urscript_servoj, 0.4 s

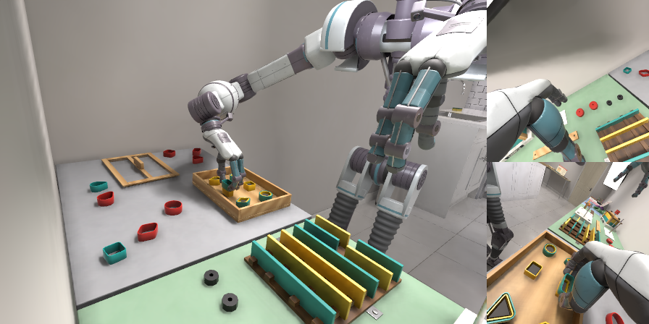R joints 41 58 -46 110 91 -65 -55, 510 -228 59, -2 1 -100, 3 100 1, 42, tips 21 27 153, 33 90 155, 9 89 154. L joints 58 61 -35 128 52 -90 50, 598 280 332, 0 0 -100, -100 0 0, 119, tips 22 14 152, 30 -130 154, 6 -130 154. Torso joints 546. Base. Camera 991 404 416, -61 -72 -34, -78 63 7
servoj([0.7080, 1.0195, -0.7989, 1.9192, 1.5827, -1.1399, -0.9638]) # right
rq_move(165) # right
set_thumb([0.021, 0.027, 0.153]) # right
set_index([0.033, 0.090, 0.155]) # right
set_middle([0.009, 0.089, 0.154]) # right
servoj([1.0100, 1.0598, -0.6180, 2.2365, 0.9142, -1.5761, 0.8660]) # left
rq_move(0) # left
set_thumb([0.022, 0.014, 0.152]) # left
set_index([0.030, -0.130, 0.154]) # left
set_middle([0.006, -0.130, 0.154]) # left
set_torso([0.546])
set_base([0.000, 0.000, 0.0000])

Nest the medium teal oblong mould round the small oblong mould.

servoj([0.6924, 1.0100, -0.8059, 1.8998, 1.5709, -1.1242, -0.9846]) # right
rq_move(197) # right
set_thumb([0.022, 0.036, 0.152]) # right
set_index([0.033, 0.086, 0.154]) # right
set_middle([0.009, 0.084, 0.153]) # right
set_base([0.000, 0.000, 0.0001])
